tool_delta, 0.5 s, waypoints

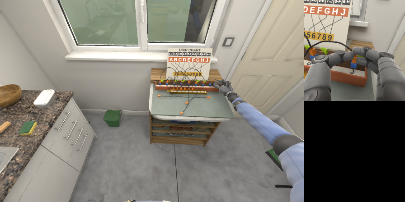R 616 766 963, -11 12 99, 99 -2 12, 0, tips 0 -12 159, 15 4 158, -15 15 160. Base. Camera 1712, 0 73 68, 100 0 0

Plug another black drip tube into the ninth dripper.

R501499499500500500500t500522484i500488492m500479489 B500500500
